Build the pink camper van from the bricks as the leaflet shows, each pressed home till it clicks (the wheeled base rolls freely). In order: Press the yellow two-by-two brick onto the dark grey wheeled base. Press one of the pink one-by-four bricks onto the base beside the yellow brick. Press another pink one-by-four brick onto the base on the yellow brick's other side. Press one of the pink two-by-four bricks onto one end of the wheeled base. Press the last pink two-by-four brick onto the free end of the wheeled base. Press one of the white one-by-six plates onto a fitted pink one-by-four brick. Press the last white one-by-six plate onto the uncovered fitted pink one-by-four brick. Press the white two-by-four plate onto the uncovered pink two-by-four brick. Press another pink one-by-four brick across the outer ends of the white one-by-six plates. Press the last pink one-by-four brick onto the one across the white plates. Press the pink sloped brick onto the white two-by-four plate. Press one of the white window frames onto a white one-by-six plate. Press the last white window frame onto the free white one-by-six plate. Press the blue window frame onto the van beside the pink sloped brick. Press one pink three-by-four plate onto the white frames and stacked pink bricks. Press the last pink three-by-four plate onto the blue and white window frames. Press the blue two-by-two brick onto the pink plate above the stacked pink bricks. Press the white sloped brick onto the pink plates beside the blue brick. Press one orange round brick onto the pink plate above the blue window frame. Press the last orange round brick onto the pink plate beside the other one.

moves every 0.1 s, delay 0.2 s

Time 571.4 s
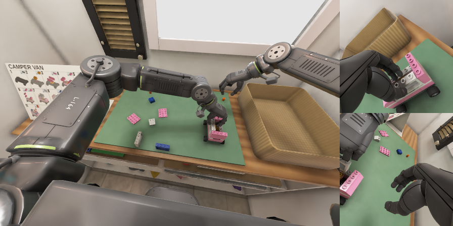C551 R568587353500600500405500532028t513519604i520559605m505559605r492534556l482533550e612539277 L549603321501600497401502512022t512479604i520444606m506444605r492466549l482467545e453546322 E508551

L482495502500506502500l500500501
L483498501r500500502l500500501
Ll500500501
Ll501500501
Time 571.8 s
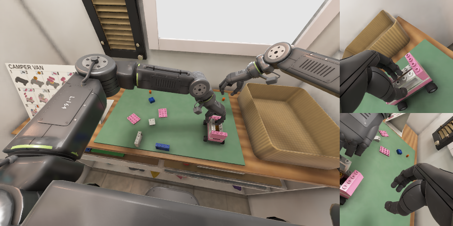C551 R568587353500600500405500532028t513519604i520559605m505559605r492534556l482533550e611539277 L546601322500600497401500515024t512479604i520443606m506443606r492466553l482467548e451545322 E508551

Lr500500502l501500501
Ll500500502
Ll500500501
L498500500l500500501
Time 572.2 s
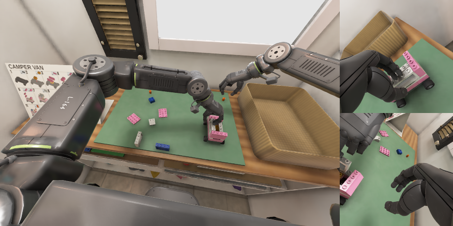C551 R568587353500600500405500532028t513519604i520559605m505559605r492534556l482533550e612539277 L544601322499600497401500517024t512480604i520443606m506443606r492466555l482467549e449545322 E508551

L498500500500500499500
L498504500
L499510500
L499514499
L499515499i500499500
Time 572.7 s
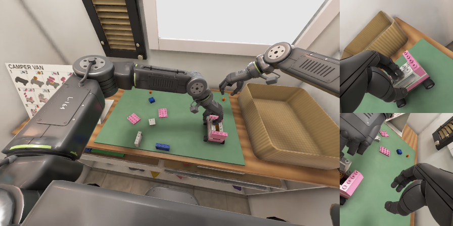C551 R568587353500600500405500532028t513519604i520559605m505559605r492534556l482533550e612539277 L544601322500600497401500517024t512480604i520443606m506443606r492466556l482467550e449546322 E508551

L498514499m500498501
L498514500i500497501m500497501
L497511501m500496502e503502500
L497505501i501496502m500495502e503498500
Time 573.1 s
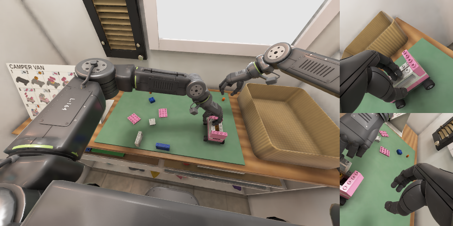C551 R568587353500600500405500532028t513519604i520559605m505559605r492534556l482533550e612540278 L545603323502600497401502517022t512480604i520445604m505445604r492466556l482467550e449548323 E508551

L497501500
L497499499i501497501m500496502
L498496499m500496502
L499492499
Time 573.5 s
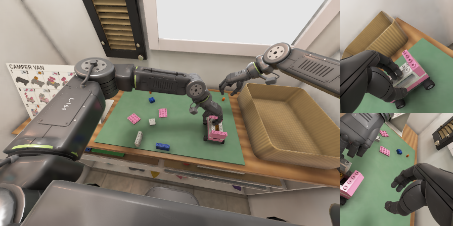C551 R568588353500600500405500532028t513519604i520559605m505559605r492534556l482533550e612540278 L545603323501600496401502517024t512480604i520443605m505443605r492466556l482467550e449547322 E508551

L499490498i500501500
L499492498m500502500
Lm500503499
hold
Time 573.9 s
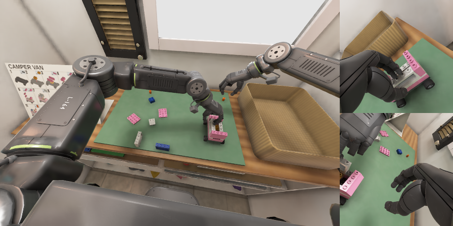C551 R568587353500600500405500532028t513519604i520559605m505559605r492534556l482533550e612539277 L544601322500600497401501517027t512480604i520441606m505439606r492466556l482467550e449545322 E508551

hold
L488500498t500501500i500498500m500499500
L476501497
L462503495e466499498
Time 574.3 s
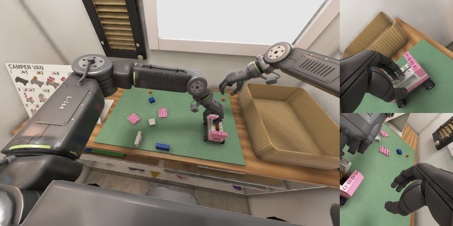C551 R568587353500600500405500532028t513519604i520559605m505559605r492534556l482533550e612539277 L544600322500600497401500517025t512480604i520442606m505442606r492466556l482467550e449545322 E508551

L452504494e456499495
L443505492501500500500e448499491
L438506492501499500500e441501486
L435505492e438503481
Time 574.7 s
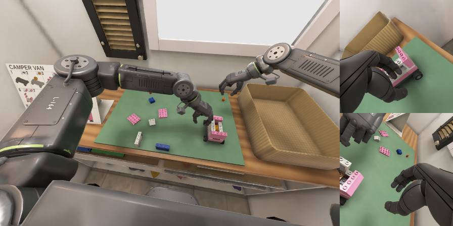C551 R568588353500600500405500532028t513519604i520559605m505559605r492534556l482533550e612539277 L531601321500600497401501517027t512480604i520440606m505441606r492466556l482467550e438545321 E508551

L434506491e438504476
L434507491e441505472
L435508491500499501500
L435508491
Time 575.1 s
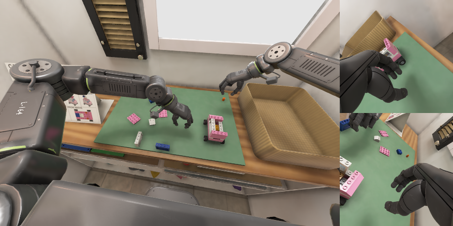C551 R568587353500600500405500532028t513519604i520559605m505559605r492534556l482533550e612539277 L510603319501600498401501516027t512480604i520440606m505441606r492466556l482467550e418544315 E508551

L435508491
L435509491
L436509491501500501500
L441510492
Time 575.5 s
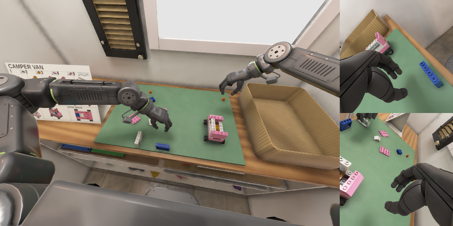C551 R568587353500600500405500532028t513519604i520559605m505559605r492534556l482533550e612539277 L488605316501600499401501514027t512480604i520440606m505441606r492466556l482467550e398547303 E508551

L448510493
L459511495500499501500
L469511496
L481508497
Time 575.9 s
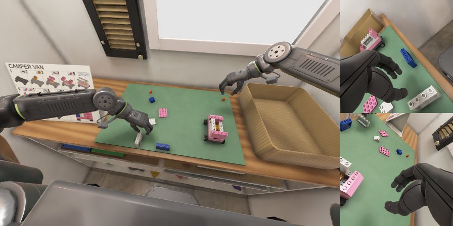C551 R568587353500600500405500532028t513519604i520559605m505559605r492534556l482533550e612539277 L469609314501600500401501514027t512480604i520440606m505441606r492466556l482467550e384550286 E508551

hold
hold
hold
hold
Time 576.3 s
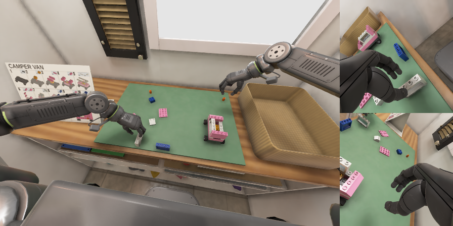C551 R568587353500600500405500532028t513519604i520559605m505559605r492534556l482533550e612539277 L462612313500600500401500513027t512480604i520440606m505441606r492466556l482467550e380551279 E508551

hold
hold
L501499499
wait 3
L501507499
L501514499501500499500e502499505
L501519499e503502505
